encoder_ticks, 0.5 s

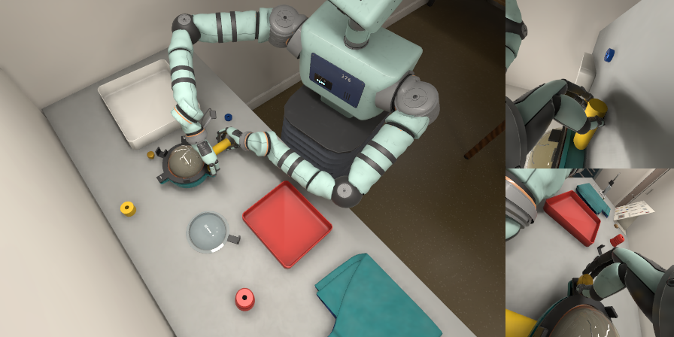R joints 84 67 -78 101 120 -52 -14, 525 -148 89, 0 -2 -100, 32 95 -2, 18, tips 13 23 104, 18 53 105, 3 55 105. L joints 72 16 -77 94 43 -34 12, 405 -214 21, 36 -38 -85, 17 92 -34, 25, tips 14 -19 104, 20 -57 105, 2 -57 105. Torso joints 197. Base. Camera 810 274 979, -36 -32 -88, -67 74 1
3002,2810,1164,3194,3410,1452,1892,18,13,23,104,18,53,105,3,55,105,2862,2228,1175,3123,2536,1666,2186,25,14,-19,104,20,-57,105,2,-57,105,197,0,0,2048

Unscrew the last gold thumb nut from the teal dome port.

2987,2657,1254,2926,3775,984,1420,3,13,39,99,17,43,102,4,50,103,2864,2228,1174,3123,2539,1668,2185,10,20,-71,67,15,-21,85,4,-37,96,197,0,0,2048
